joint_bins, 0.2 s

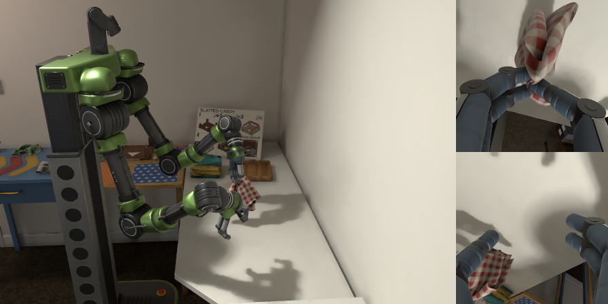R joints 32 9 118 58 -97 140, 509 -315 172, 17 34 -93, -78 -54 -34, 75, tips 0 -46 146, 12 45 147, -12 45 147. L joints -22 24 110 33 -100 146, 536 -34 207, 2 -6 -100, 31 -95 6, 0, tips 0 6 142, 12 -6 144, -12 -7 144. Torso joints 583. Base. Camera 427 -1431 914, 5 92 -38, 100 -5 0

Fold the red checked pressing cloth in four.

128 128 128 128 128 128 151 128 128 128 128 128 128 128 128 128 129 127 127 130 129 125 0 128 128 128 128 128 128 128 128 128 128 128 128 128
